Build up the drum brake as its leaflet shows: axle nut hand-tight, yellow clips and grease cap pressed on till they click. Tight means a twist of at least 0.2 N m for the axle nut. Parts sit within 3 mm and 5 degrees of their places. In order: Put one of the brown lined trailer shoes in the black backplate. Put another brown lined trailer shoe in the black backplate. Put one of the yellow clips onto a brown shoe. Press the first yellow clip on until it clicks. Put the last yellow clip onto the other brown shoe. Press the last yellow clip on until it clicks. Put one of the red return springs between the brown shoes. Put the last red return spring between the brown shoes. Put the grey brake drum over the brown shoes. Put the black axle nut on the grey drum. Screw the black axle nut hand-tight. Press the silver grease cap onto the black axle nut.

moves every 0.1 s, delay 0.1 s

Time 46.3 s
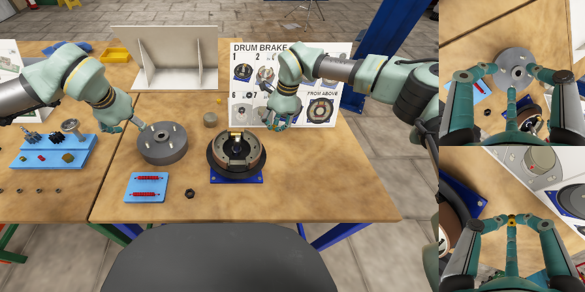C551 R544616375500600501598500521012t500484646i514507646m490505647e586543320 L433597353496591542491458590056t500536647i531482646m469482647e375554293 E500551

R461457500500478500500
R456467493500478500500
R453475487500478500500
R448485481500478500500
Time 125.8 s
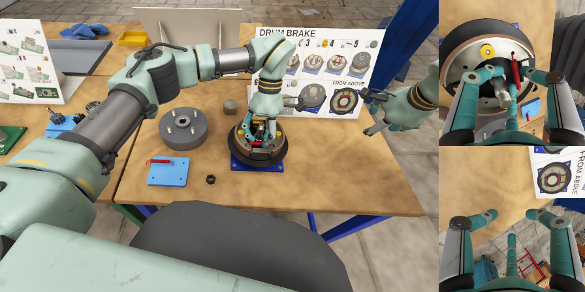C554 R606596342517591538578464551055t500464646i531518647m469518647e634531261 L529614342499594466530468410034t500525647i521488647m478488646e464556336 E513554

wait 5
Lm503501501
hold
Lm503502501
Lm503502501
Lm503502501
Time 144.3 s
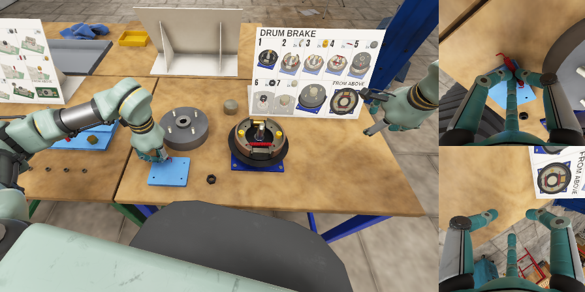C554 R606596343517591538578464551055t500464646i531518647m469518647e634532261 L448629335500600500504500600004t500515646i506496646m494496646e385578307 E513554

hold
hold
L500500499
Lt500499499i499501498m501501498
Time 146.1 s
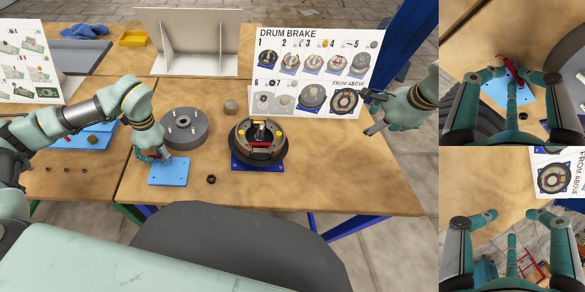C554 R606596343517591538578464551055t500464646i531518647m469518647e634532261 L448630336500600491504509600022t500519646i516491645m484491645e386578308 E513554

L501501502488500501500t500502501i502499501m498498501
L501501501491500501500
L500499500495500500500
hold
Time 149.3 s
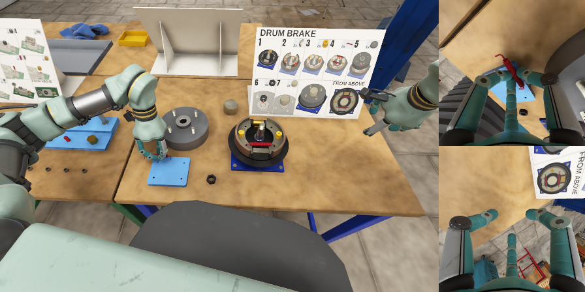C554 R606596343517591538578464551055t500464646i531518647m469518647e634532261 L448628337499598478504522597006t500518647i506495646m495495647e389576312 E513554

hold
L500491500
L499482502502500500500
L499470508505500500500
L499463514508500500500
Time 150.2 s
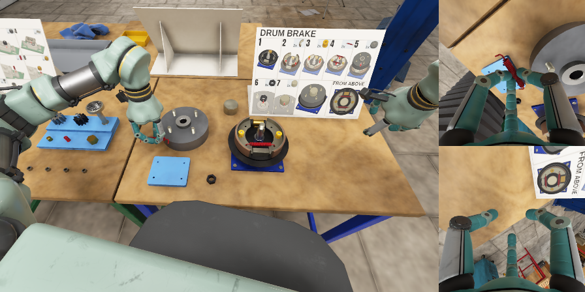C554 R606596343517591538578464551055t500464646i531518647m469518647e634532261 L449610345500600491504509599006t500518647i506495646m495495647e390565316 E513554

L538476520513500500500e527482524
L546486516513500500500e534489525
L551494512512500499500e539490525
L553497511512500499500e540495523
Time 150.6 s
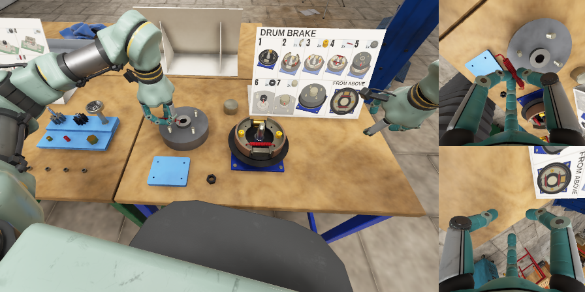C554 R606596343517591538578464551055t500464646i531518647m469518647e634531261 L462602353500600506504494600006t500518647i506495646m495495647e400559325 E513554

L553499510511500499500e542493522
L553499510511500499500e544489521
L552498510511500499500e545486519
L552498510511500499500e546483517
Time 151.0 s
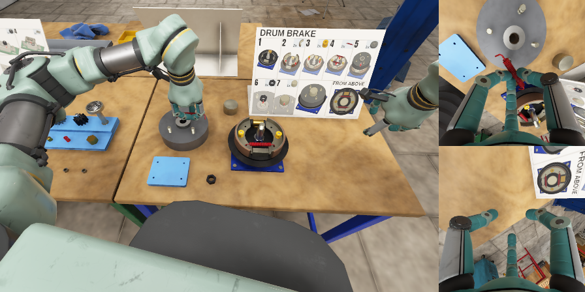C554 R606596342517591538578464551055t500464646i531518647m469518647e634532261 L481602357501598520504480598006t500518647i506495646m495495647e415555332 E513554

L552498510511500499500e545484514
L552499511511500499500e547484512
L552499510512500499500e549481510
Re499504502 L552500510512500499500e551480507
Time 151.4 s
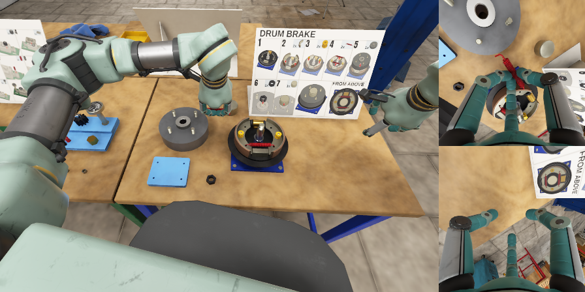C554 R606597343517591538578464551055t500464646i531518647m469518647e634532261 L500603362501594533504467594006t500518647i506495646m495495647e432550337 E513554

L552500509511500499500e551478504
Re499500502 L551499507511500499500e552482501
L545505495512500499500e548488499
L537509483512501499500e543488497
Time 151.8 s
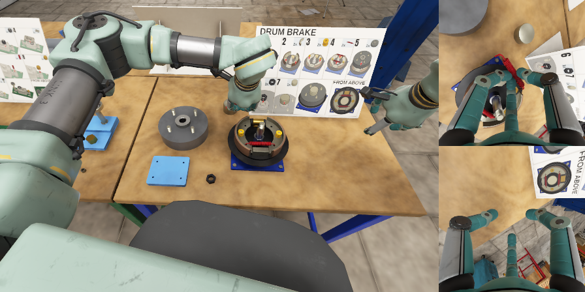C554 R606595342517591538578464551055t500464646i531518647m469518647e634530261 L519602366501589545503455589006t500518647i506495646m495495647e450540338 E513554

L525514474510501499500e535490496
L516515473508500499500e531491495
L508513479505500499500e522495496
L504512487503500499500e516499497
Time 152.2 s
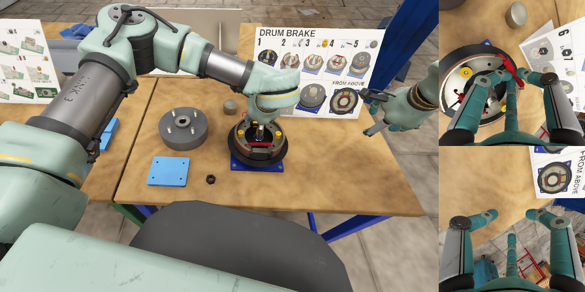C554 R606596342517591538578464551055t500464646i531518647m469518647e634531261 L528607358502583556503444583006t500518647i506495646m495495647e461538337 E513554

hold
L499503498
hold
hold
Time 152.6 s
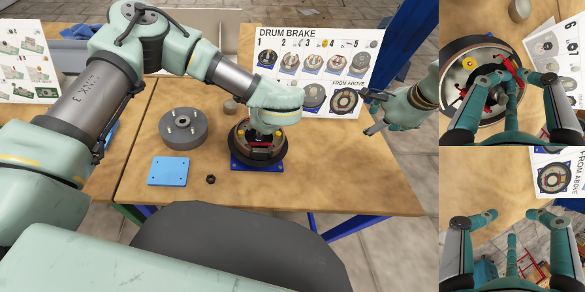C554 R606596343517591538578464551055t500464646i531518647m469518647e633531261 L529610356503582557503443582006t500518647i506495646m495495647e463538336 E513554

hold
hold
L498498499
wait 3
L498499499
hold
hold
L499501499504500500500
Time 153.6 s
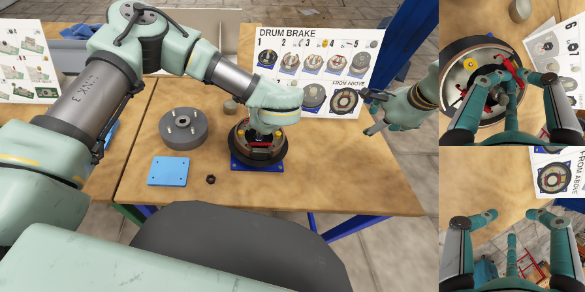C554 R606596342517591538578464551055t500464646i531518647m469518647e634531261 L529610356503582557503443582006t500518647i506495646m495495647e462538336 E513554

L500503499507500500500e510499498
L501505498509500500500e516495496
L501505498508500500500e515494496
L500506498506501500500e514497496
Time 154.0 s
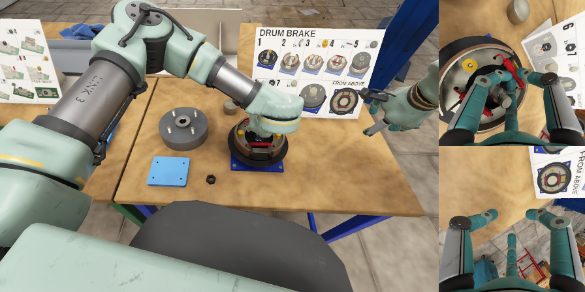C554 R606596342517591538578464551055t500464646i531518647m469518647e634531261 L529612356503577563503437577006t500518647i506495646m495495647e467536335 E513554

L500505499504501500500e510497497
L499505499e507498498
L498505498501500500500e507500498
L498505497
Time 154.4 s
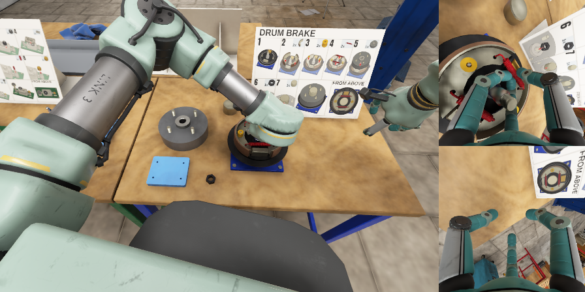C554 R606596343517591538578464551055t500464646i531518647m469518647e633531261 L529614356503574567504433574006t500518647i506495646m495495647e470535334 E513554

L499504496
L499503497
hold
hold
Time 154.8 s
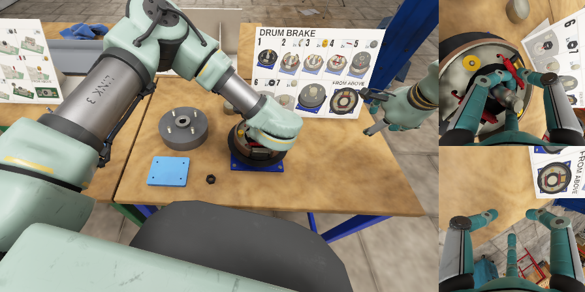C554 R606596343517591538578464551055t500464646i531518647m469518647e633531261 L529616356503574567504433574006t500518647i506495646m495495647e470535334 E513554

L498500499500499500500i491506494
Lt500493497i496503497m505504496
Lt500500499i506498500m494498499
Lt500504500i513494501m486494500
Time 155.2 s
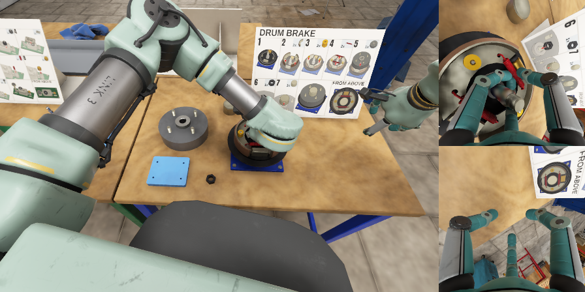C554 R606596343517591538578464551055t500464646i531518647m469518647e633531261 L529616356502574567503433574008t500519647i507495646m494495646e471535334 E513554

Lt500505500i513494501m485493501
L499498499t500504500i510495501
L499495498498500500500m495497500
L498492497496500499500i501499500m499500500
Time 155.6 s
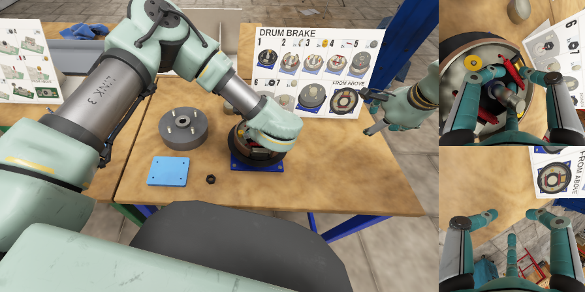C554 R606596343517591538578464551055t500464646i531518647m469518647e634531261 L529616355502574567503433574030t500523647i520489647m480488647e471535334 E513554

L497490497491499499500
L496490499486497499500t500499500
L497491500482496499500
L496492501482496498500
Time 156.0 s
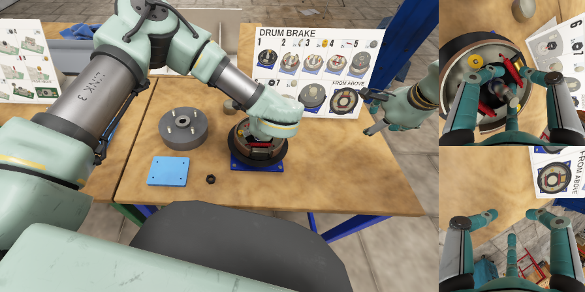C554 R606596343517591538578464551055t500464646i531518647m469518647e633531261 L528613355501583555500445583030t500523647i520488647m480489647e465534336 E513554

L497493500485497498500
L497494500489498499500
L498496499493499499500
L499497499
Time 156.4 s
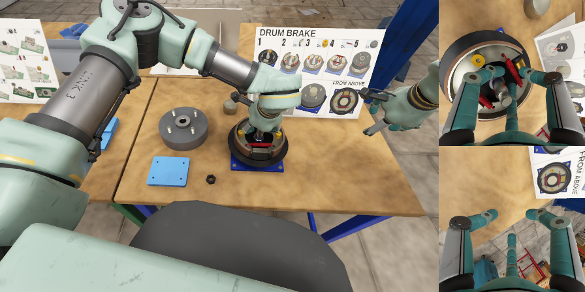C554 R606596342517591538578464551055t500464646i531518647m469518647e634531261 L528612354501591542497458591030t500523647i520488647m480489647e461535336 E513554

hold
hold
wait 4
L501501497497503502500t500504500i503498500m497498500
L503504496493506503500
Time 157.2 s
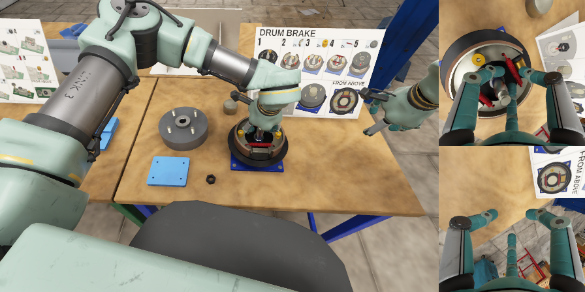C554 R606596342517591538578464551055t500464646i531518647m469518647e634531261 L528612354502591541497459591030t500523647i520488647m480489647e460535336 E513554

L503506496493506503500
L501505497i502499500
L499503496
L498501496
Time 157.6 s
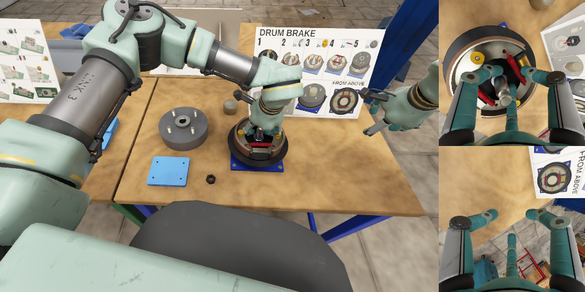C554 R606596342517591538578464551055t500464646i531518647m469518647e634531261 L529614353501594534503466594037t500527647i523486647m477487647e461537336 E513554

L498499495
L498498495
L498498494
L499498494
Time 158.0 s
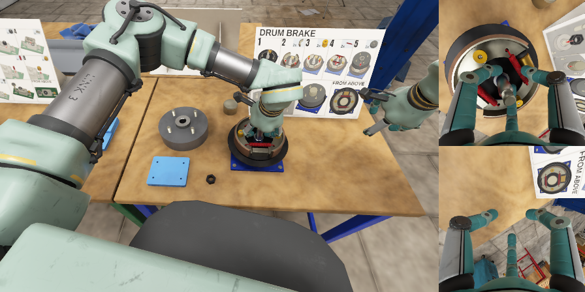C554 R606596342517591538578464551055t500464646i531518647m469518647e634531261 L529614352501594534503466594038t500527647i524486647m477487647e461537336 E513554

L499498494
L499498495
L498499496
hold
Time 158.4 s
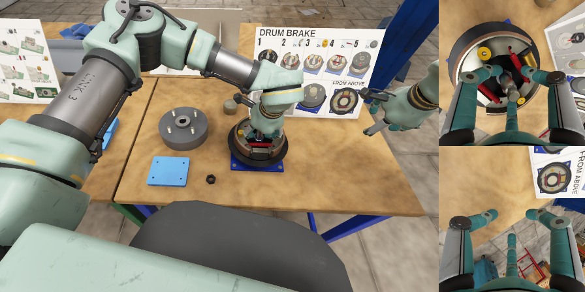C554 R606596342517591538578464551055t500464646i531518647m469518647e634531261 L529614350501594534503466594038t500527647i524486647m477487647e462536336 E513554

hold
hold
L499499498
L499499497
hold
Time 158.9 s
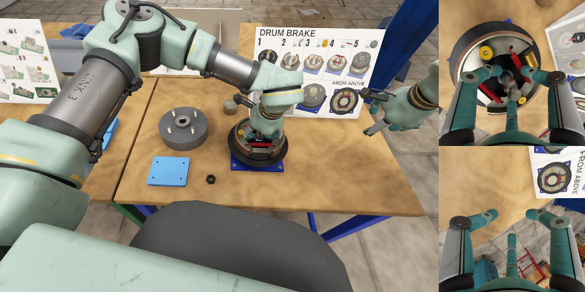C554 R606596342517591538578464551055t500464646i531518647m469518647e634531261 L529614350501594534503466594038t500527647i524486647m477487647e462536336 E513554

hold
L499499500
L499499502
L499500503
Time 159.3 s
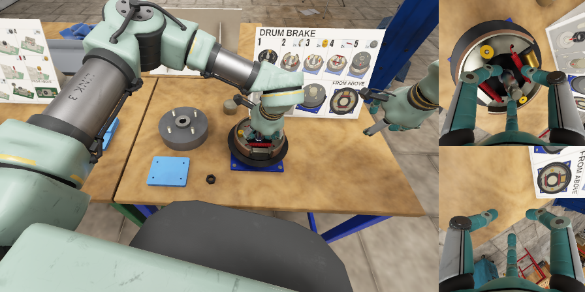C554 R606596343517591538578464551055t500464646i531518647m469518647e634531261 L529614350501594534503466594038t500527647i524486647m477487647e462536336 E513554

L498500503t500501500
L498500503
hold
L499499501
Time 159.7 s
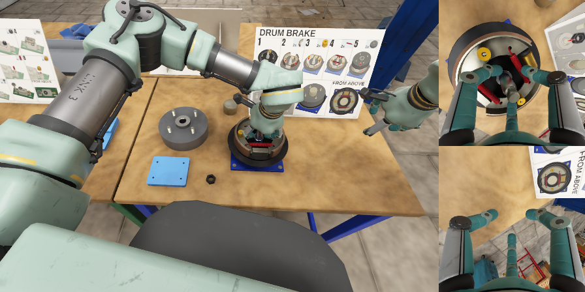C554 R606596343517591538578464551055t500464646i531518647m469518647e634531261 L529614351501594534503466594038t500528647i524486647m477487647e461537336 E513554

Lt500499500
hold
hold
L499499500
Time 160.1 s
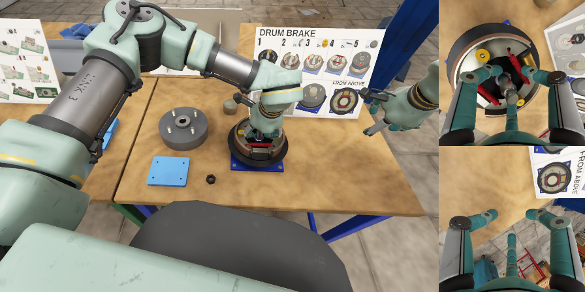C554 R606596342517591538578464551055t500464646i531518647m469518647e634531261 L529614351501594534503466594038t500527647i524486647m477487647e461537336 E513554

L499499501
L499500502
hold
L499499501
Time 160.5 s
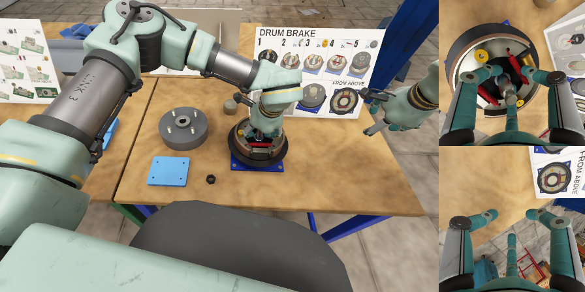C554 R606596342517591538578464551055t500464646i531518647m469518647e634531261 L529614352501594534503466594038t500527647i524486647m477487647e461537336 E513554

hold
hold
hold
L498497500501494497500
L498496501502489495500
